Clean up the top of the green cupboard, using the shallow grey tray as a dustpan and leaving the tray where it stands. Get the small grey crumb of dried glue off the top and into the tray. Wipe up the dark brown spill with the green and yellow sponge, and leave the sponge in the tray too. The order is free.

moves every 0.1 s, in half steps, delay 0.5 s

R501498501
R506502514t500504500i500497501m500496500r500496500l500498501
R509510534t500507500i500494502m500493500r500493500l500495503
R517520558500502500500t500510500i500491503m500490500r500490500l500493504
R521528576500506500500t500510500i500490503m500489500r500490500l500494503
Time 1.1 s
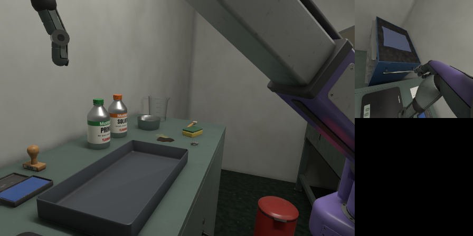C513 R459497305500600500412500453093t515490622i521603619m504605623r487605619l472601598e502461327

R526532589500510500500t500506500i500499500m500499500r500495500l501496502
R527536599500516500500t500512500i500494501m500497500r500495500l501495502
R529536603500520500500t500499500i500498500r500500499l500499500
R530536604500522500500t500501500i500496501m500495500r500497500l500498501
R532538605501524499500t500500499i500497501m500495500r500497500l500498501
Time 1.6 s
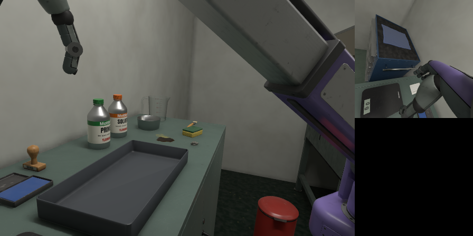C513 R461500313500600500411500454083t515499622i521596621m504597623r488596620l472596602e504463332

R530538607501524499500t501512499i500490501m500497500
R532538605501526499500t501526497i499484501m500494500
R533536604503528500500t500498500i500501500m500499500
R533536604503528500500
R533536604500528500500
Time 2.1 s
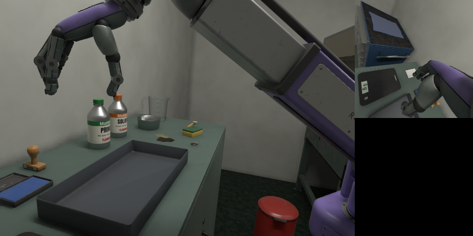C513 R469511341500600499404500471069t515506622i521590623m504590623r488590619l472591604e516474354

R534536605500530500500t500494500
R537536605501530499500
R537536603503530500500
R537536603503530500500
R537536603501530499500
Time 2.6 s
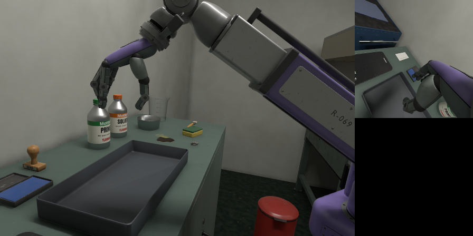C513 R477520365500600499400500492062t515510622i521586623m504587623r488589619l472589604e525482367

R539536601501532499500
R540536603501532499500
R541536601503530500500
R541536601503530500500
R543536600501530499500
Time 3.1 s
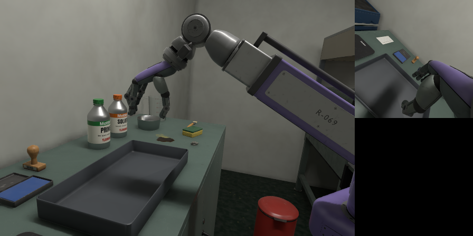C513 R487530394500600499402500521066t515507622i521587623m504588623r488589619l472589604e537492386

R543536600501528499500
R543536600501528499500
R544536601503528500500
R546536600503528500500
R547538598501526499500
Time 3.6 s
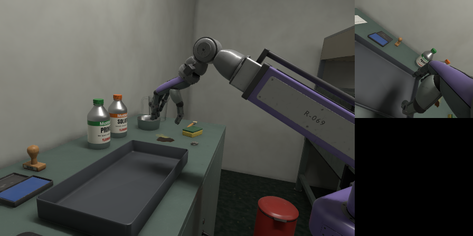C513 R498540420500600499411500546066t515507622i521587623m504588623r488589619l472589604e545501400

R546538597500524500500
R546538597501522499500
R546538594503520500500
R543536588503516500500
R540532580503512500500
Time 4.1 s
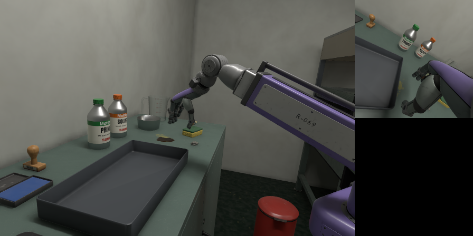C513 R509548443500600499423500564066t515507622i521587623m504588623r488589619l472589604e551507412

R534528569
R529524556
R522518543
R518512534
R512508520
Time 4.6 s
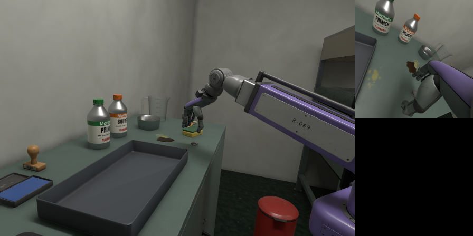C513 R521558466500600499436500576066t515507622i521587623m504588623r488589619l472589604e558515429

R504504507500502500500
hold
hold
hold
hold
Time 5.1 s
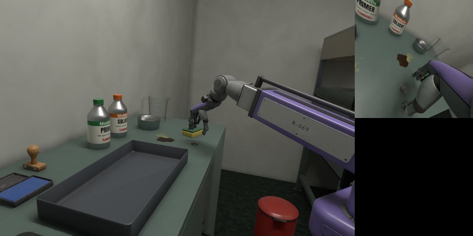C513 R528564479500600500437500577066t515507622i521587623m504588623r488589619l472589604e563520441

hold
hold
hold
Rt500501500i500499500m500498500r500498500l500498501
R499502501t500504500i500497500m500495500r500495500l500496501
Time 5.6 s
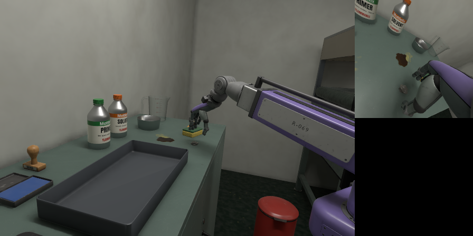C513 R528564479500600500437500578066t515507622i521587623m504588623r488589619l472589604e563520441

R497506503i500497500l500496501
R496508504t500504500i500496500m500495500r500495500l500497501
R496508504i500496500l500500501
R496510504t500503500l500499500
R496510504t500503500l500498501
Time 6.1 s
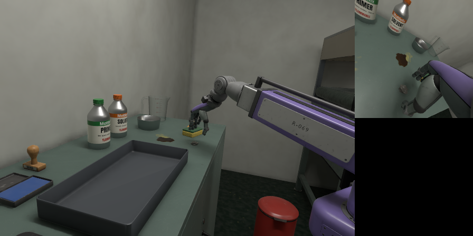C513 R528564479500600500437500578064t515507622i521587623m504587623r488588619l472588605e563520441

R497510503t500506500i500497500m500498500
R499510501t499500500i500499500m500499500l500502500
R500510500t500503500i500499500m500499500l500499500
R499510499t500498500i500501500m500501500
R500510497t500499500
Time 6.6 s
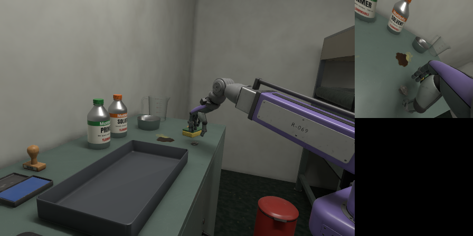C513 R527567481500600500437500578053t515513622i521581623m504581623r488582620l472584606e562521442

R500510497
R501510499
R500510500
R500510500
R499510499
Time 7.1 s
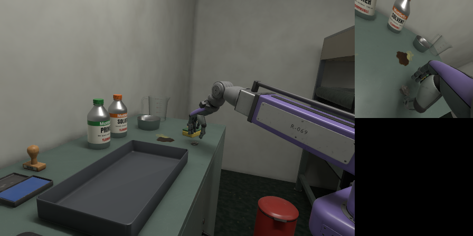C513 R526569481500600500437500578050t515515622i521580623m504580623r488582620l472582606e562524442

R500510497
R500510497
R501510499
R500510500
R500510500
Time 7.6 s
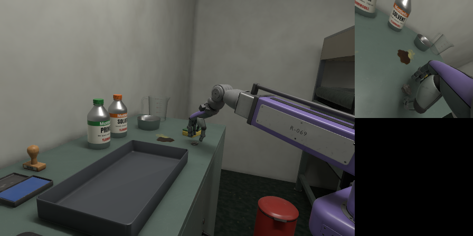C513 R526573481500600500437500578051t515514622i521580623m504581623r488582620l472582606e562527442

R499510499
R500510497
R500510497
R501510499
R500512500
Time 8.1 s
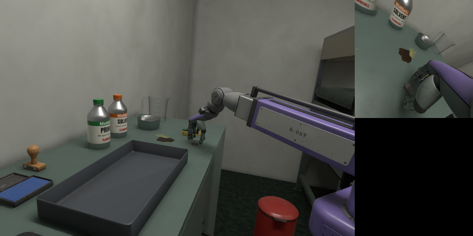C513 R526575481500600500437500578051t515514622i521580623m504581623r488582620l472582606e562529442

R500512500
R499510499
R499498499
hold
hold
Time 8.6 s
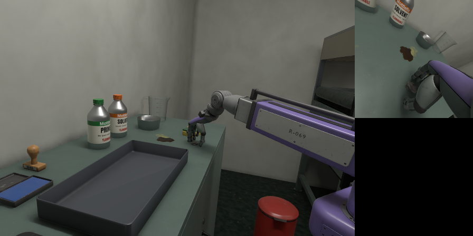C513 R527578481500600500437500578051t515514622i521580623m504581623r488582620l472582606e562531442

R501500499
hold
hold
Rt500501500i500499500m500498500r500498500l500504499
Rt500504500i500496500m500495500r500495500l500501500
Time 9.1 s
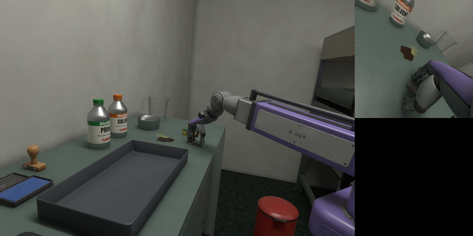C513 R526579481500600500437500578051t515515622i521580623m504581623r488582620l472582606e562532442

Rm500495500
Ri500496500m500495500r500495500l500499500
Ri500495500m500495500r500495500l500498501
Rt500502500i500494500m500495500r500495500
Ri500494500m500495500r500495500l500499500
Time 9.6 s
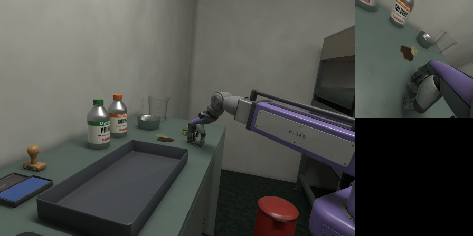C513 R526579481500600500437500578049t515515622i521579623m504579623r488580620l472585606e562532442

Rt500503500i500494500m500495500r500495500l501497501
Rt500504500i500494500m500495500r500495500l501495501
Rt500505500i500494500m500495500r500495500
Rt500505500i500493499m500495500r500495500l500495501
Rt500505500i500493499m500495500r500495500l500495501
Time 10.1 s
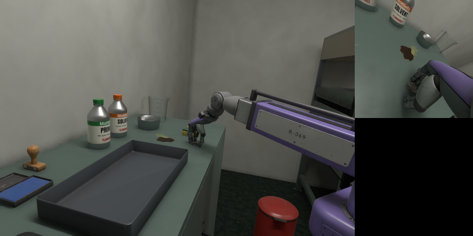C513 R526579481500600500437500578038t515518622i521571623m504571623r488572620l472582606e562532442

Rt500505500m500495500r500495500l500495500
Rt500505500m500495500r500495500l500496500
Rt500501500i500503501m500495500r500495500l500496500
Rt500504499i500499500m500499499r500494500l500494500
Rt500509498i500496499m500498499l500491500
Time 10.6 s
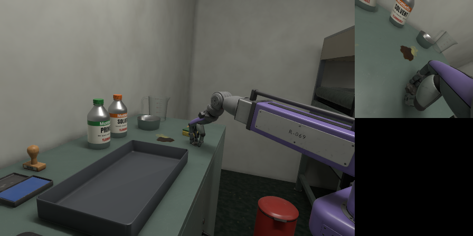C513 R527579481500600500437500578024t515524622i521561622m504563623r488564620l473575608e562532442

Rt501514496i500492498m500497498l500490500
Rt501515496i500493498m500496498l500491500
Ri499493498m500495498l500494500
hold
hold
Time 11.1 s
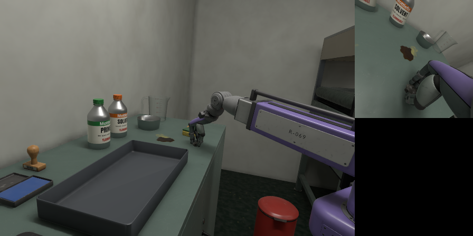C513 R526579481500600500437500578021t516525622i521561622m504560623r488556620l473568608e562532442

R499482496
R496462490
R491442480
R482432469
R469436445500502500500
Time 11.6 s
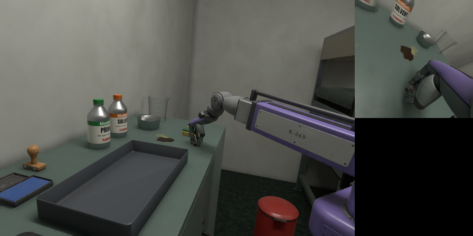C513 R526579481500600500437500578018t516527622i521560622m504560623r488555620l472557607e562532442

R458448426
R450466408500502500500
R447484402500504500500t500512496
R444496399
R443498401500502500500
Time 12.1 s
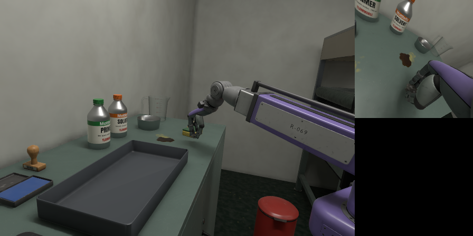C513 R524567477500600500438500578018t516527622i521560622m504560623r488555620l472557607e561524439

R446500401497502500500
R444502399497504500500
R446510403
R449520409500502500500
R459536424
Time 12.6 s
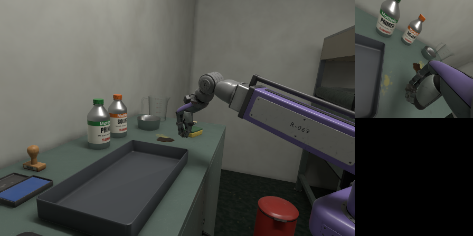C513 R509561451500600501440499580018t516527622i521560622m504560623r488555620l472557607e548518416

R469548443
R481552462
R488550478
R493542487
R497532494
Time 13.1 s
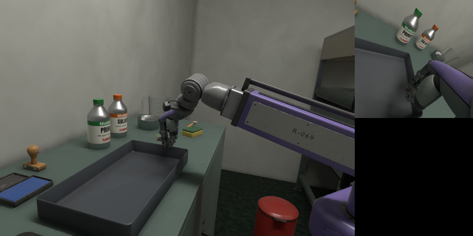C513 R497564429500600501442500582018t516527622i521560622m504560623r488555620l472557607e539520400

R500516497
hold
R501500499500502500500t499512497
hold
hold
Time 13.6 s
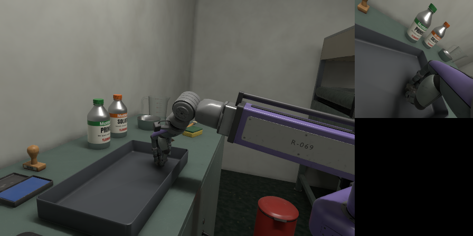C513 R492577422500600500442500581018t516527622i521560622m504560623r488555620l472557607e535531393

R500498500t500509498i500494499
Rt500503499i500498499m500499499
R500496500t501500500i500501500m500501500
Rt500499500r500501500l500501500
R500496500i500501500m500501500r500502500l500502500
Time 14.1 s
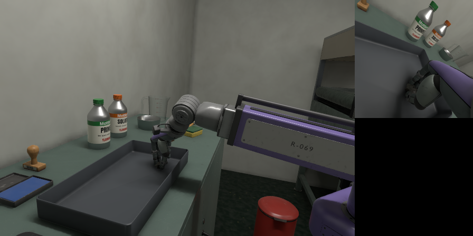C513 R493578421500600500443500582018t515527622i521560622m504560623r488555620l472557607e535531392

R500492500t500499500i500501500m500501500
R501478501t500497499i500505500m500503500r500504500l500504500
R503462503t500494499i500508500m500508500r500508500l500508500
R504446513500498500500t500493500i500512501m500513500r500515500l500513500
R509438528500496500500t500491501i500513501m500514500r500518500l500516499
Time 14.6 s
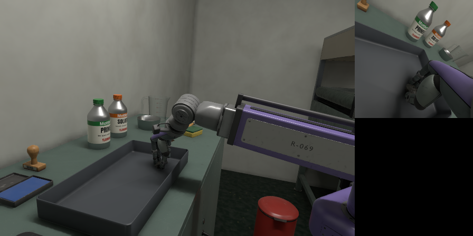C513 R492578421500600500443500582021t515525622i521561622m504562623r488555620l472557608e535531392

R519450558500494500500t500490500i500513500m500513499l501515499
R528470586500494500500t500490500i500512500m500511500r500515500l501513498
R536488604500494500500t500489500i500512499m500511500r500514500l500513497
R537496608500492500500t500489500i500511499m500511500r500514500l499512496
R536500607500492500500t500489500i500511498m501511500r500512500l499511496
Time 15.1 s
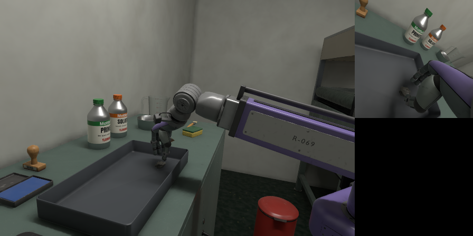C513 R493567424500600500442500581041t515518622i521573623m504575623r488571620l472571608e535522395

R535500608501492501500t500489500i500510498m501511500r500511500l499510496
R536500607501490501500t500493500i500507498l500507497
R536498607501490499500t500497500m500504500r500504499
R536498607501492499500
R536498607501492501500r500501500
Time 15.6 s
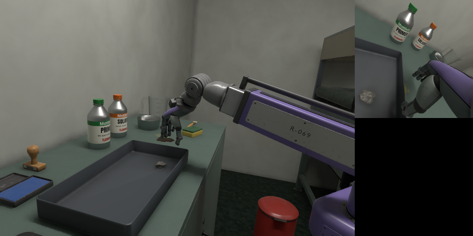C513 R502563449500600499436501577076t515501622i521592622m504593623r488593620l472592603e542519417

R536498607501492501500
R536498607501492499500
R536500604501492499500
R536500604501492501500
R533498596501494501500
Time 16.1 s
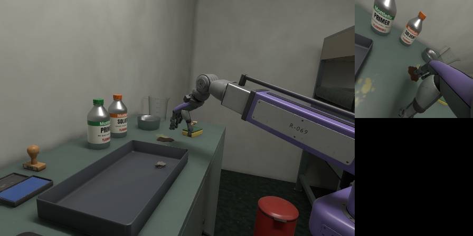C513 R511563477500600499430500571090t515495622i521599620m504600623r488600619l472598600e550519442

R530498587501494499500
R525500574
R521504565
R515512545501500501500
R510518530
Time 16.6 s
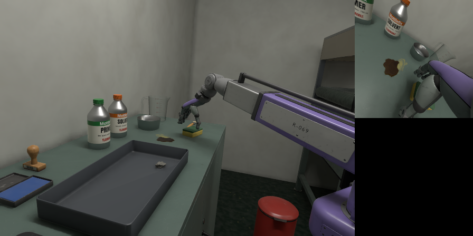C513 R521563504500600500425500566090t515495622i521599620m504600623r488601620l472598600e557518468

R506512514
hold
R499498496
hold
hold
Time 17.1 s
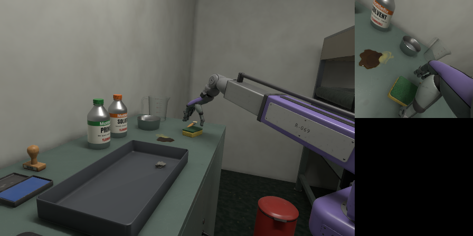C513 R526566519500600500424500565090t515495622i521599620m504600623r488601620l472598600e561520482

hold
R500512497500498500500t500503500i500497501m500497500r500497500l500498501
R501526496500496500500t500505500i500496501m500496500r500496500l500496502
R501538496i500495501m500496500r500496500
R500540497t500505500i500496501m500496500r500496500l500497501
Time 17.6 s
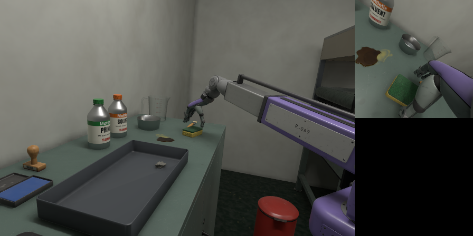C513 R526567520500600500424500565090t515495622i521599620m504600623r488601620l472598600e561521482

R500532497t500505500i500498501m500496500r500496500l500497501
R500524497t500501500i500497501m500501500r500496500
R500512497t500506501i500494501m500499500
Rt499500500i500499500r500500499l500504498
R500498497t500504500i500498500m500499500r500498500l500502499
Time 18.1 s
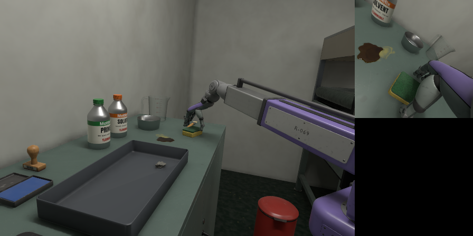C513 R526574519500600500423500563080t515500622i521594622m504595623r488596620l472594602e561527482

Rt500499500i500502500m500498500r500499500l500499501
Rt500499500r500499500l500499501
Rt500500499i500494501m500499500r500499500l500505498
Rt500504500i500490501m500496500r500495500l500504498
Rt500508500i500489501m500493500r500492500l501500500
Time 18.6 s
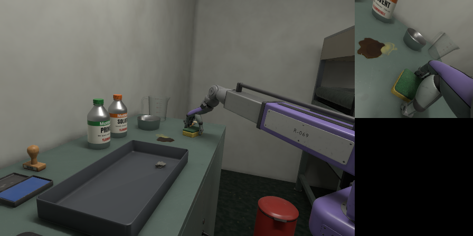C513 R526577519500600500423500563073t515504622i521590622m504593623r488592619l472595602e561529482

Rt500510500i500491500m500490500r500490500l500495502
Rt500509500m500489500r500490500l500493503
Rt500508500m500495500r500495500l500492503
Rt500504500i500500499m500495500r500495500
Rt500496500m500496500l500493502
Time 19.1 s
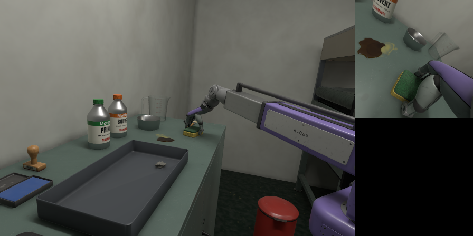C513 R526577519500600500423500563064t515507622i521583623m504589623r488587619l472597601e561529482

Ri500497500l500493502
Rt500517498i500491500m500495499r500494500l500492502
Rt502535492i500483498m500491497l501491502
Rt503547485i500477496m500487497r500495500
R497496497i500479496m500488497r500494500l500494501
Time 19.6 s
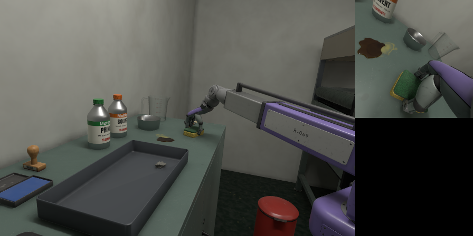C513 R526577519500600500423500563056t515509623i521580623m504579623r488579620l472586605e561529482

R493488490t501526490i500484496r500493499l500495500
R487476482t500515495i499486497m500491498r500491499l500492500
R477466469500504500500t499507499i500490499m500493500r500490499l500492500
R467460460500506500500t498504499i500493499m500495500r500491500l500493500
R452462443500510500500t498504499i500494499m500495500r501492500l501495500
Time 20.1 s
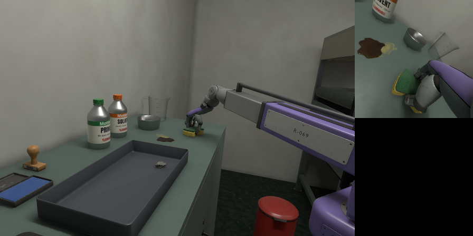C513 R526577519500600500423500563026t517529619i521569622m504572622r487576620l472576607e561529482

R442470430500512500500t498506499i500494499r501493499l501496500
R439488425500512500500t498506499i500496500m500497500
R441502426500512500500t498507499r500495499
R445518433500512500500t498507499i500497500
R454530444500510500500t498507499m500498499
